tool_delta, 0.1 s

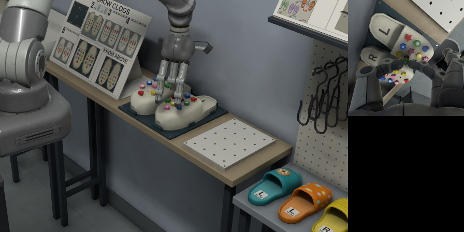R 41 836 1624, 1 100 0, -30 1 -95, 10, tips 0 -19 158, 30 100 173, 0 15 160, -30 100 174. Camera 941, 2 50 86, 100 -4 0

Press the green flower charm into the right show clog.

R447490504499499501490t500504498i500500500m500495498r500500500
